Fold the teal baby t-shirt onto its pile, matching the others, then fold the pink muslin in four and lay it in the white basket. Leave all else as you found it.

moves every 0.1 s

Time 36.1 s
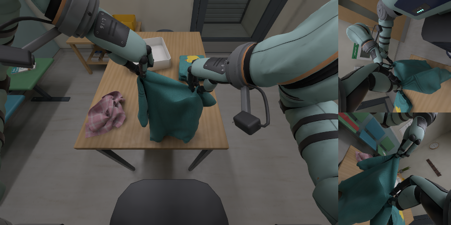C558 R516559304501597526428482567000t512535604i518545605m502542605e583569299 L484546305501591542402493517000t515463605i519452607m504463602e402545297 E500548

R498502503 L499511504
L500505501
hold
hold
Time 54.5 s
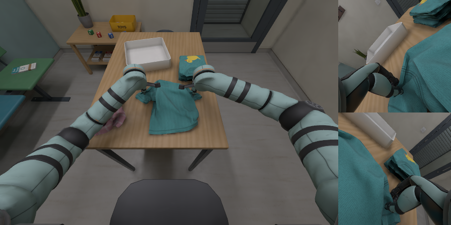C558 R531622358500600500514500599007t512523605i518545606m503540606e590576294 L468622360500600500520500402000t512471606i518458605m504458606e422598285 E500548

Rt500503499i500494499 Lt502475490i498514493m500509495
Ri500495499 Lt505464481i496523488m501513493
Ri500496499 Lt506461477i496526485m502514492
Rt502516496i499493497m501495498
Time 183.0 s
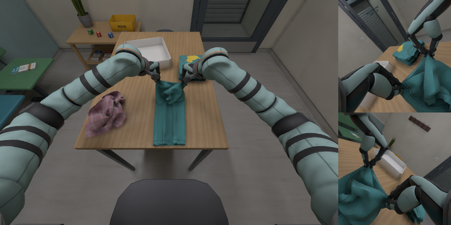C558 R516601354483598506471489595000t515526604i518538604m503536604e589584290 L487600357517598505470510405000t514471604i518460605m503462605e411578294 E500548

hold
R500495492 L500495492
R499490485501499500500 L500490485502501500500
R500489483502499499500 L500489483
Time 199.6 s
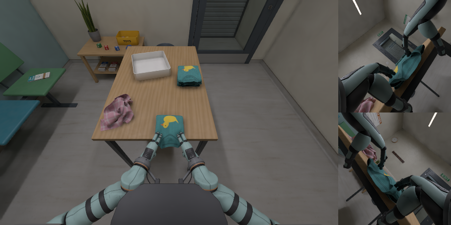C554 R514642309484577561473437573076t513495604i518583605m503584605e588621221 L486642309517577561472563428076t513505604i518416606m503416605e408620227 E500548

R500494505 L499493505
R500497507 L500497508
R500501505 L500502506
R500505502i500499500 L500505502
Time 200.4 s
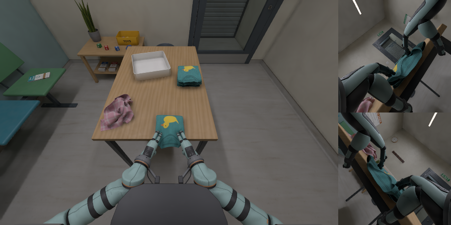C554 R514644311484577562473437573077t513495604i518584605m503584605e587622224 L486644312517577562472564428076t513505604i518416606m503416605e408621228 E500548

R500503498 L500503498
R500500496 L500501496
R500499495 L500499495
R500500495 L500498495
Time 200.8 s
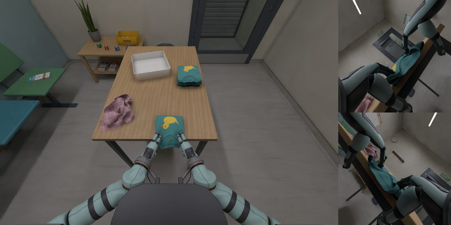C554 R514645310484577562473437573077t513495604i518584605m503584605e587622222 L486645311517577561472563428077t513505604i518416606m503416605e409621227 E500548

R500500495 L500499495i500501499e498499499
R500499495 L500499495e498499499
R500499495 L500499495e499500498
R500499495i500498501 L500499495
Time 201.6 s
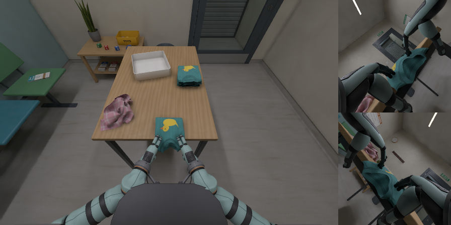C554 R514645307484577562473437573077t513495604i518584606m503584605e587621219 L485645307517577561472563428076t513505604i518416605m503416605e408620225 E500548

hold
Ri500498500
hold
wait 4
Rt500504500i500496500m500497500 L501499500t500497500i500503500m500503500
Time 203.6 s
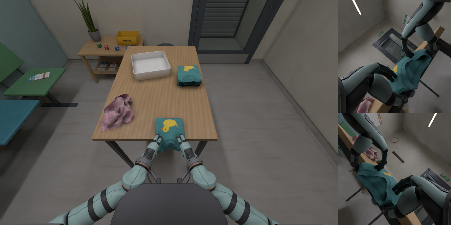C554 R513643309484577562473437573043t513512604i517568605m503568605e586622222 L487643309517577561472563428046t513489605i518430606m503431606e409621227 E500548

R499497501t500504500i500495500m500495500 L501496502t500496500i500505500m500505500
R499497501t500504500i500495500m500495500 L501497502t500496500i500505500m500506500
R499497502t500504500i500495500m500495500 L501497502t500496500i500505500m500506500
R499497502t500504500i500495500m500494500 L501497502t500496500i500506500m500506500
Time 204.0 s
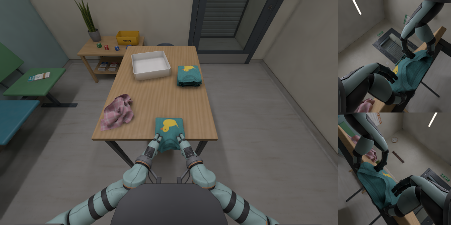C554 R512642310484577562473437573032t513517604i517563605m503562606e586622223 L487642310517577561472563428035t513485605i518436606m504438606e409621228 E500548

R499497502t500504500i500495500m500494500 L501497501t500496500i500506500m500506500
R499497502t500504500i501495500m500494500 L501497501t500496500i500506500m500506500
R499497502t500504500i501495500m500494499 L501497502t500496500i500506500m500506500
R500497502t500504500i500495500m500494499 L500497502t500495500i500506500m500506500
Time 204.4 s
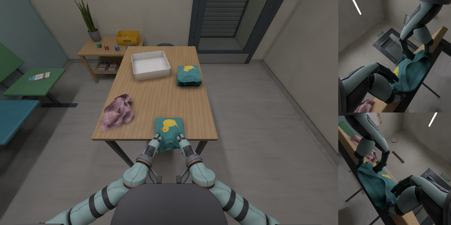C554 R512641311484577562473437573023t513521605i518557605m503555605e586622224 L488641311517577561472564428024t513480605i518443606m503445606e410621229 E500548

R500497502t500504500i500495500m500494500 L500497502t500495500i500507500m500507500
R499497502t500504500i500495500m500495500 L501496502t500495500i500507500m500507499
R499497502t500505500i500495500m500495500 L501496502t500495500i500507500m500507499
R499497502t500505500i500494500m500494500 L501497502t500495500i500508499m500507499
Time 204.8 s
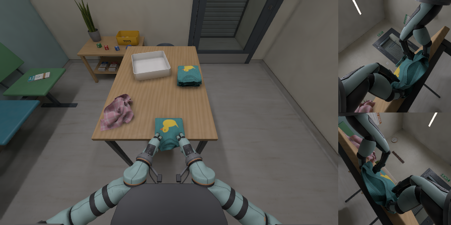C554 R512640312484577562473437573013t513525605i518552606m503550606e585622225 L488640312517577561472563428012t513475605i518450606m503451606e410621230 E500548

R499497502t500505500i500494500m500494500 L501497502t500494499i500508499m500506499
R499497502t500506500i500494500m500493500 L501497502t499494499i500508499m500506499
R499497501t500506500i500493500m500493499 L501497501t499493500i500507499m500506500
R499498501t500508499i500493499m500492498 Li500508498m500506500
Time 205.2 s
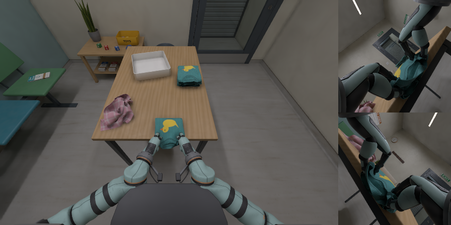C554 R511639313484577561473437573008t513527606i518548607m503546607e585623226 L488639313517577561472563428006t513474605i518454607m503455606e410621231 E500548

Rt500504499i500491498m500492498 L500499501t500499499i500504499m500507499
Rt500512496i499492497m501494497 Lt501482494i498514495m501508496
R500499500t502526490i498484493m502490494 L500499500t503468486i497522490m501512493
Rt504538481i497477488m502486491 Lt505459478i496527484m502515490
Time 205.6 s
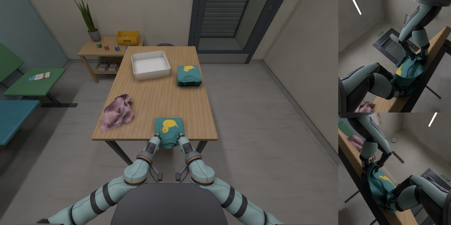C554 R511639313484577562473437573004t513527606i518544606m505544607e585623226 L488639313517577562472564428002t513473605i517457606m505458607e410621231 E500548

Rt505541478i497474486m501484491
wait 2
Lt504462479
Lm502514491
R500497501 L500498500
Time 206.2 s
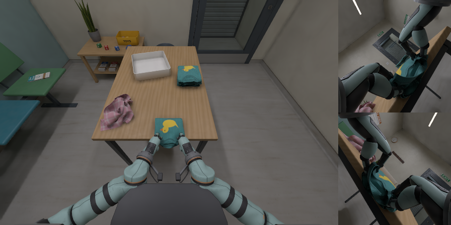C554 R511639313484577562473437573003t513528606i518543606m503544607e585623226 L488639313517577562472564428002t513472605i518457606m503458606e410621231 E500548

R500494501 L500494500
R500491501 L500492501
R500490502 L500491501
R500490502 L500490501e498498506
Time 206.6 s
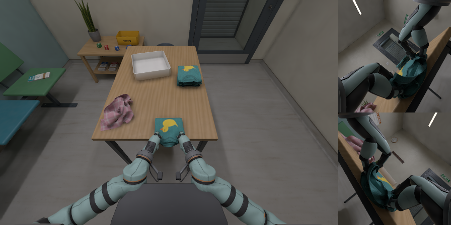C554 R511636314484577561473437573003t513528606i518543606m503544607e585623227 L488636314517577561472563428001t513472605i518457606m503458606e410621232 E500548

R500490501 L500489501
R500490500 L500490501
R500490500 L500491501
R500492500 L500492500
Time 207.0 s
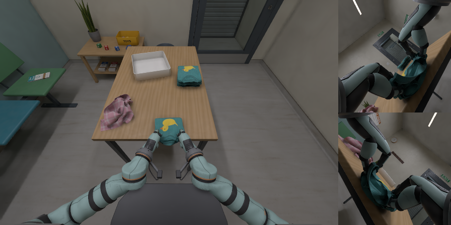C554 R511633314484577561473437573003t513528606i518543606m503544607e585623228 L488633314517577561472563428001t513471605i518457606m503458606e410621234 E500548

R500496500
hold
hold
hold
R500492503e503499509 L500492503
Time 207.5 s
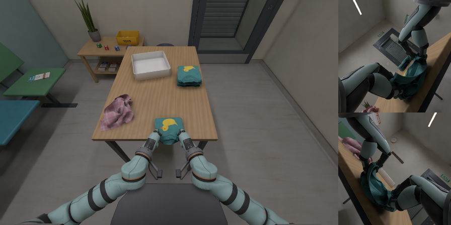C554 R511632315484577561473437573003t513528606i518543606m503544607e585623229 L488632315517577561472563428001t513471605i518457606m503458606e410621234 E500548

R500485506499499500500e503499515 L500485506499500500500
R500483508 L500482508
R500483508499500500500 L500482508499501500500
R501482508498500500500 L500482508498501500500
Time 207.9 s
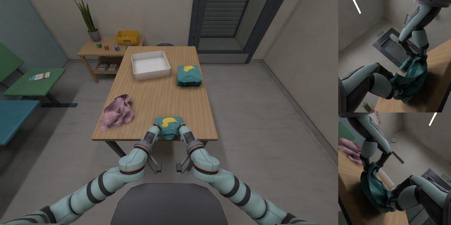C554 R511625318484579560473438574003t513528606i518543606m503543607e585622234 L488625318517578560471562427001t513472605i518457606m503458606e410621239 E500548

R501482507 L499483507
R500484508499500500500 L500484508499500500500
R500485509499500500500 L500485509
R500485509 L500485509499500500500
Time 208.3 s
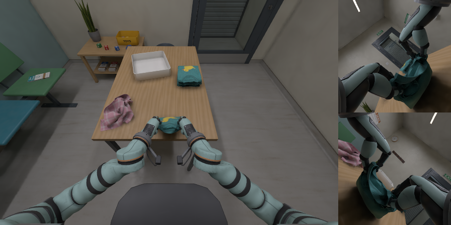C554 R511619322484580558472440575003t513528606i518543606m503543607e584622240 L488618322517580558471561426001t513472605i518457606m503458606e412621244 E500548

R500485509499500500500 L500485509e501497517
R500486509 L500485509499500500500
R500485509499499500500e500497517 L500486509
R500485509e499496518 L500486509499500501500
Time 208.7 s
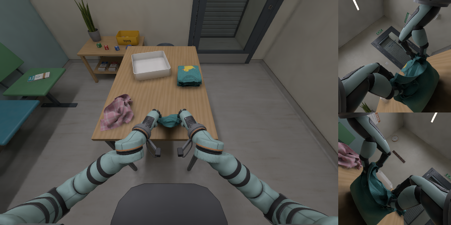C554 R511613327483581556472441576003t513528606i518543606m503543607e583622247 L488613327517581557471559425001t513472605i518457606m503458606e413619251 E500548

R501486509499500500500e497497515 L500485509
R501486508e496498513 L500486507
R500486507e496497513 L500486507
R500486506 L500486507
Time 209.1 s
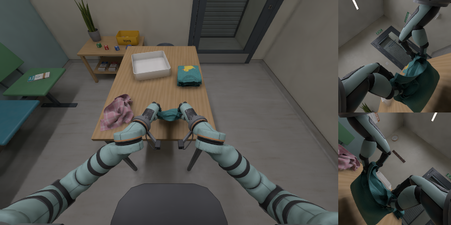C554 R512608330483581556472442576003t513528606i518543606m503543607e581620253 L488608330517581556470558424001t513472605i518457606m503458606e415618257 E500548

R500486507 L500486507
R500486507 L500486507
R500486507 L500486507
R500486506 L500486507
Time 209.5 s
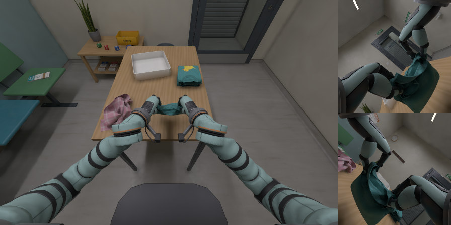C554 R512602334483581556472442576003t513528606i518543606m503543607e579619258 L488602334517581556470558424001t513472605i518457606m503458606e417617261 E500548

R500486507 L500486506
R500486507 L500486506
R500487506 L500487506
R500491503 L500491504
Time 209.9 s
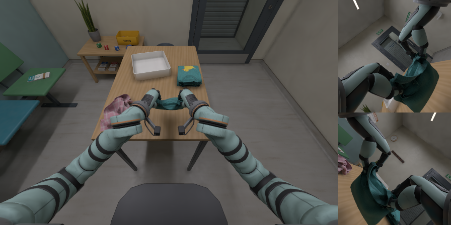C554 R512597337483581556472442576003t513528606i518543606m503543607e577618263 L488597337517581556470558424001t513472605i518457606m503458606e419616266 E500548

hold
hold
hold
hold
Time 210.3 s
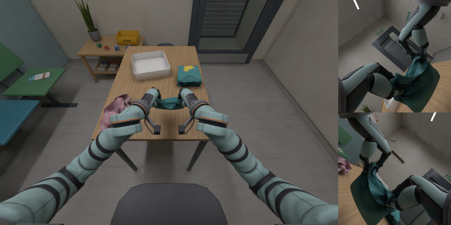C554 R512596337483581556472442576003t513528606i518543606m503543607e577618263 L488596337517581556470559425001t513472605i518457606m503458606e419615267 E500548

hold
L500499498
hold
hold
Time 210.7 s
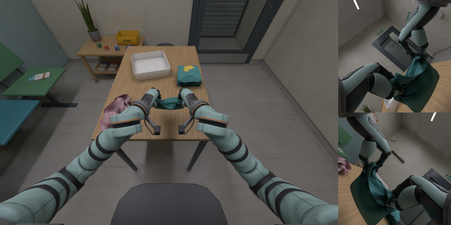C554 R512596337483581556472442576003t513528606i518543606m503543607e577618263 L488596337517581556470559425001t513472605i518457606m503458606e419615266 E500548

hold
hold
hold
hold
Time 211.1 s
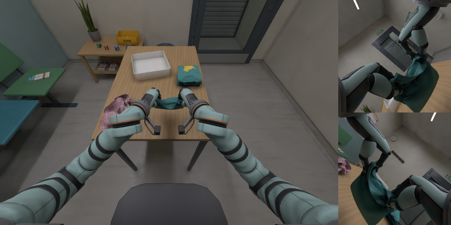C554 R512596337483581556472442576003t513528606i518543606m503543607e577618263 L488596337517581556470559425001t513472605i518457606m503458606e419615266 E500548

B505495500
B516487500
B527478501
R506502505 L506501505499500500500 B536470501
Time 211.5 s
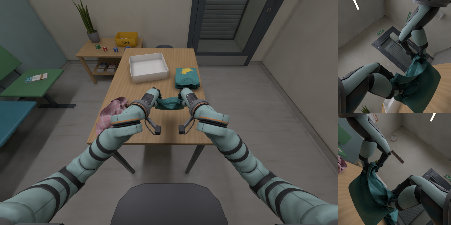C553 R512596338484581556472442576003t513528606i518543606m503543607e577618263 L489596338517581557471559425001t513472605i518457606m503458606e419616267 E500548

B542465501
B543464500
B540467500
B534472501
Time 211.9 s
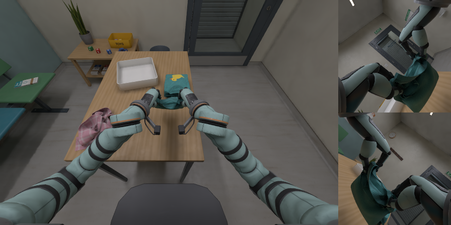C554 R511597337483581555472442577003t513528606i518543606m503543607e574618260 L488597336517581556471558424001t513472605i518457606m503458606e416615263 E500548

B525479501
B513489500
hold
hold
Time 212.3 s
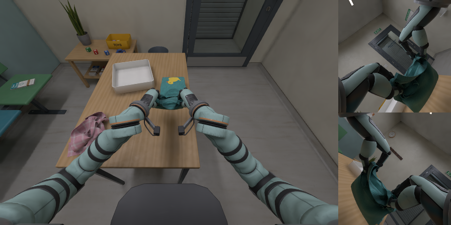C554 R511597336483581556472442576003t513528606i518543606m503543607e575618261 L488596336517581556471558424001t513472605i518457606m503458606e417616264 E500548

hold
hold
L502500503
hold
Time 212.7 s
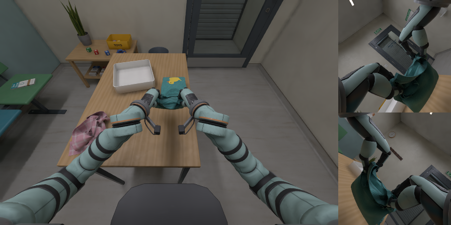C554 R512597337483581556472442576003t513528606i518543606m503543607e577618263 L488596337517581556471558424001t513472605i518457606m503458606e419615266 E500548

hold
hold
hold
hold
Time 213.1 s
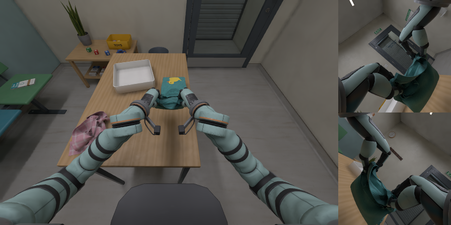C554 R512596337483581556472442576003t513528606i518543606m503543607e577618263 L488596337517581556471559424001t513472605i518457606m503458606e419616266 E500548

R501499501 L501499501
R502498509 L502498509
R503498516501500500500 L503498517501500500500
R503498520 L503498520
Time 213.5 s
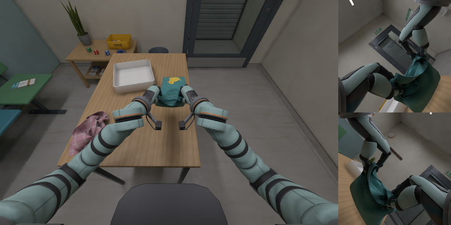C554 R513596342483581556472441576003t513528606i518543606m503543607e577617265 L489596342517581556471559425001t513472605i518457606m503458606e420614269 E500548

R504498521501500500500 L503498520
R504498520 L503498520501500500500
R504497519501501500500 L503498520
R503497519 L503497520501500500500
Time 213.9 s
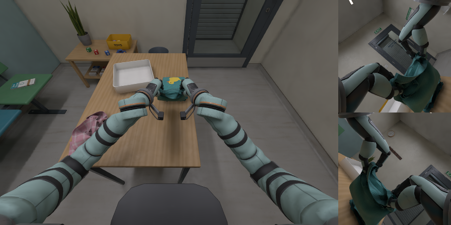C554 R514596351484580557472441576003t513528606i518543606m503543607e578613270 L491596352517580557471559425001t513472605i518457606m503458606e421611274 E500548

R503498520501500500500 L503497520e500490514
R503498520502500500500 L503498520501500500500
R504498520 L503498520502500500500
R504497520e504490513 L503498520
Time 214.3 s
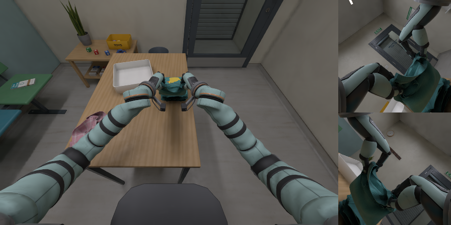C554 R516596361484580558472440575003t513528606i518543606m503543607e579610275 L492596361517579558471561426001t513472605i518457606m503458606e422607280 E500548

R503497519501500500500e504489513 L503498520
R502498519 L503498519
R502499518501500500500 L502499518
R502500517 L500500517501500500500
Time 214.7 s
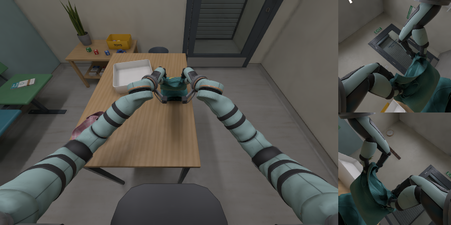C554 R517596370484579559472439574003t513528606i518543606m503543607e580606280 L493596370517579558471561426001t513472605i518457606m503458606e424604284 E500548

R501500517501500500500 L500499517
R501500517 L501500518501500500500
R501500518501500500500 L501500518
R501500518 L501500517501500500500
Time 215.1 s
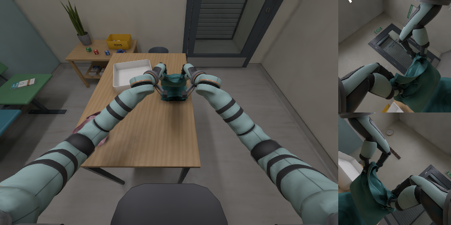C554 R517597378484579560472438574003t513528606i518543606m503543607e579603284 L494597378517579559471561427001t513472605i518457606m503458606e426600288 E500548

R501499517t505541478 L501500517
R501500517501501500500 L501499517501500500500
R501500517 L501499517
R501499517501500500500i497474485m502484490 L501499518e506488511
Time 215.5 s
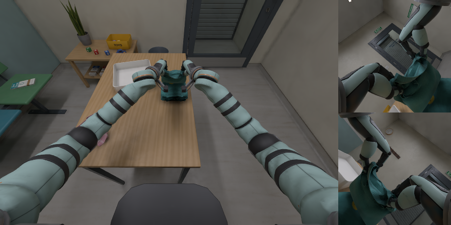C554 R518598386484578560473438573003t513528606i518544606m503544607e577599288 L494598387517578560471562427001t513472605i518457606m503458606e429597292 E500548

R502499518 L501500518501500500500e506488511
R502500518501500500500t505541477 L501500517e507488510
R501500517 L501499517
R501499517 L501499517501500500500
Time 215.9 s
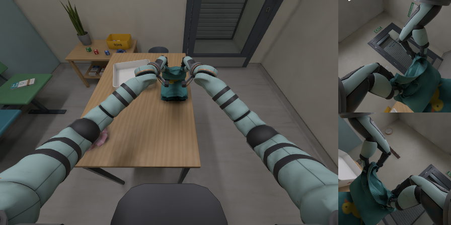C554 R518598395484578561472437573003t513528606i518544606m503544607e575595292 L495598395517578560470562428001t513472605i518457606m503458606e431591296 E500548

R501499517501500500500 L501500517
R501500517 L501499517501499499500
R501500516501501500500 L501499516
R501498509 L500499509501500500500
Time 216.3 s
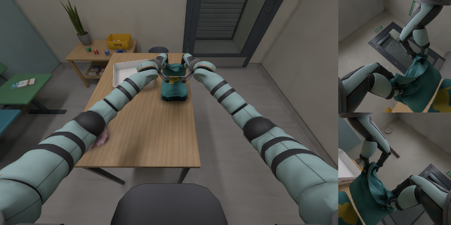C554 R519599402484577562473437572003t513528606i518544606m503544607e571590296 L495599403517577561471563428001t513471605i518457606m503458606e436587300 E500548

hold
hold
R500498498
hold
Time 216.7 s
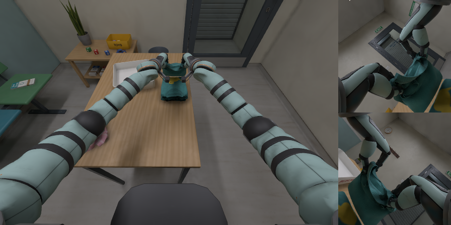C554 R519599403485577562473437572003t513528606i518544606m503544607e571590296 L495599403517577562471564429001t513471605i518457606m503458606e437586300 E500548

hold
hold
hold
hold
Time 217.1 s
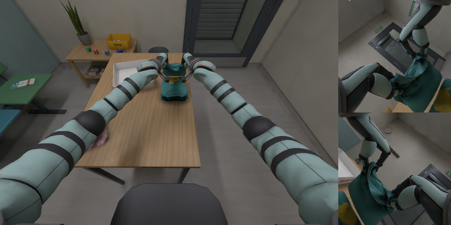C554 R519599403485577562473437572003t513528606i518544606m503544607e571590296 L495599403517577562471564429001t513471605i518457606m503458606e437586300 E500548

hold
hold
hold
hold
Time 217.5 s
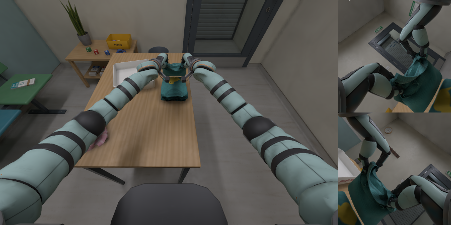C554 R519599403485577562473437572003t513528606i518544606m503544607e571590296 L495599403517577562471564429001t513471605i518457606m503458606e437586300 E500548

hold
hold
hold
hold
hold
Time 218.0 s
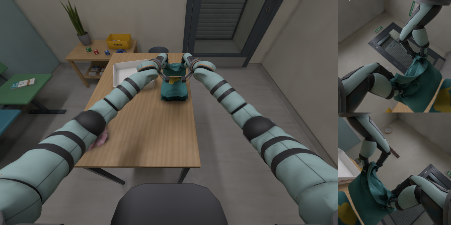C554 R519599403485577562473437572003t513528606i518544606m503544607e571590296 L495599403517577562471564429001t513471605i518457606m503458606e437586300 E500548

hold
hold
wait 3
R500501496 L500501497
R500504494501500500500 L500504494501500500500
